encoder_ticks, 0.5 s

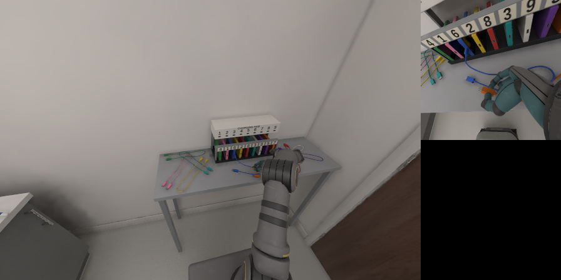R joints 27 49 -27 76 64 80 -23, 492 -202 912, -8 86 -51, 81 -24 -54, 3, tips 15 28 90, 17 49 92, 5 37 53. Torso joints 516. Base. Camera 25 140 1504, 79 -17 -59, -21 -98 0
2350,2611,1741,2911,2781,2962,1784,3,15,28,90,17,49,92,5,37,53,516,0,0,2048

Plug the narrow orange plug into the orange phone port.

2352,2614,1728,2912,2779,2989,1932,1,16,35,87,17,41,88,5,38,53,516,0,0,2048
